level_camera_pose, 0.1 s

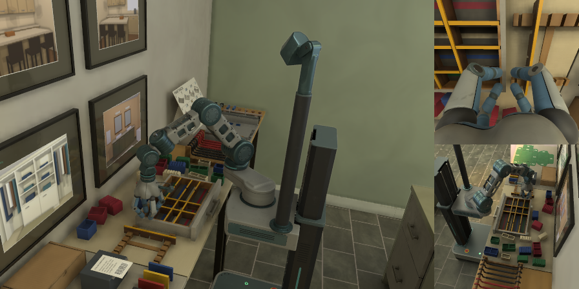R -221 885 1239, 0 100 0, -87 0 -50, 30, tips 0 -25 157, 25 0 157, 0 25 157, -25 0 157. Base. Camera 1749, 3 41 91, 100 -7 0
R445721560500600500413500450030t500500500i500500500m500500500r500500500 B500500500

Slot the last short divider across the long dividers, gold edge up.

R435722552499600500413499450031r499500500
